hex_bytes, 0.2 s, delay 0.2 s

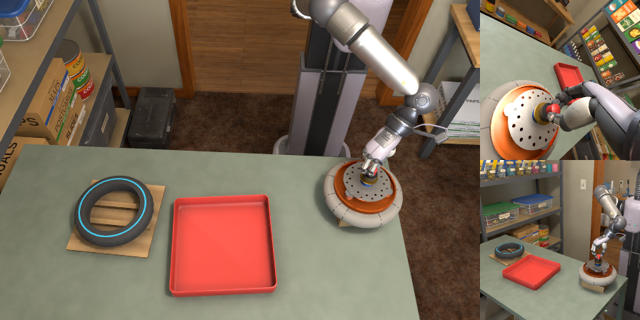R 326 800 544, 0 100 0, -82 0 -58, 13, tips 13 26 104, 20 51 105, 6 52 105, -9 36 47. Base. Camera 984, 0 81 58, 100 0 0

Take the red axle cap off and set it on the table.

8028017E4800800800FFF800800800800800800800800800800800800800800800
